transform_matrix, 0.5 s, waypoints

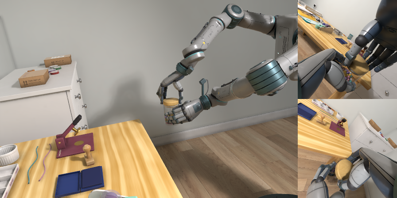R 606 162 122, 0 0 -100, 100 -2 0, 62, tips 15 9 123, 21 86 123, 4 85 123, -13 77 120, -27 79 107. L 608 165 71, 91 -27 -32, -28 -96 2, 62, tips 10 -8 123, 20 -84 123, 3 -86 123, -13 -86 120, -27 -81 107. Camera 458 1170 493, 22 -92 -33, -97 -20 -11
right matrix: 0.024 1.000 0.000 0.606 1.000 -0.024 -0.004 0.162 -0.004 0.000 -1.000 0.122; gripper: 0.062; thumb: 0.015 0.009 0.123; index: 0.021 0.086 0.123; middle: 0.004 0.085 0.123; ring: -0.013 0.077 0.120; little: -0.027 0.079 0.107
left matrix: 0.308 -0.283 0.908 0.608 -0.071 -0.959 -0.274 0.165 0.949 0.020 -0.316 0.071; gripper: 0.062; thumb: 0.010 -0.008 0.123; index: 0.020 -0.084 0.123; middle: 0.003 -0.086 0.123; ring: -0.013 -0.086 0.120; little: -0.027 -0.081 0.107

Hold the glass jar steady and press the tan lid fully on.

right matrix: 0.022 1.000 0.001 0.605 1.000 -0.022 -0.007 0.162 -0.007 0.001 -1.000 0.132; gripper: 0.047; thumb: 0.018 0.050 0.110; index: 0.020 0.059 0.120; middle: 0.005 0.071 0.121; ring: -0.013 0.075 0.120; little: -0.027 0.080 0.107
left matrix: 0.299 -0.286 0.910 0.607 -0.075 -0.958 -0.276 0.164 0.951 0.015 -0.308 0.079; gripper: 0.047; thumb: 0.017 -0.048 0.112; index: 0.020 -0.059 0.121; middle: 0.004 -0.071 0.121; ring: -0.012 -0.080 0.120; little: -0.027 -0.079 0.107
